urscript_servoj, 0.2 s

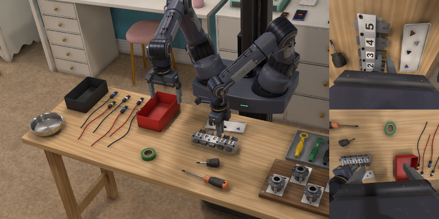R joints -30 35 -23 68 -7 83 12, 533 -137 227, 0 0 -100, 0 -100 0, 110. L joints -11 42 15 98 -35 55 -42, 457 57 47, 0 0 -100, -100 0 0, 13. Torso joints 427. Camera 1791 659 1248, -68 -44 -59, -47 88 -11
servoj([-0.5318, 0.6147, -0.3947, 1.1924, -0.1202, 1.4416, 0.2155]) # right
rq_move(0) # right
servoj([-0.2005, 0.7318, 0.2595, 1.7092, -0.6151, 0.9669, -0.7414]) # left
rq_move(225) # left
set_torso([0.427])

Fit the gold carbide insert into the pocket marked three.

servoj([-0.2002, 0.7353, 0.2583, 1.7097, -0.6163, 0.9638, -0.7405]) # left
rq_move(189) # left
